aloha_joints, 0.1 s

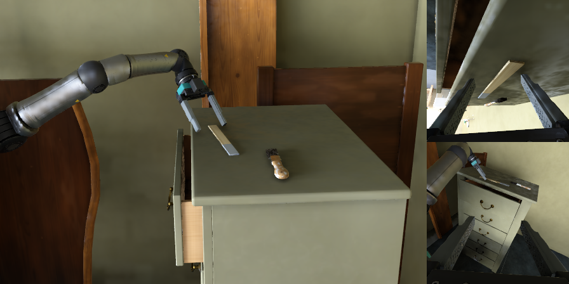R joints 76 44 5 141 -68 88 29, 224 -67 1476, 42 86 -29, 91 -40 14, 80. L joints 131 35 99 50 88 91 87, 406 600 1340, 69 -13 -72, 20 98 0, 80. Torso joints 402. Camera 1401 -460 1773, -64 70 -32, 74 68 -2
[2.293, 0.605, 1.720, 0.875, 1.530, 1.586, 1.518, 1.00, 1.332, 0.768, 0.090, 2.464, -1.195, 1.541, 0.514, 1.00, 0.402]

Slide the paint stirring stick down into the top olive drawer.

[2.290, 0.603, 1.722, 0.882, 1.531, 1.584, 1.512, 1.00, 1.331, 0.768, 0.091, 2.464, -1.194, 1.541, 0.513, 1.00, 0.402]
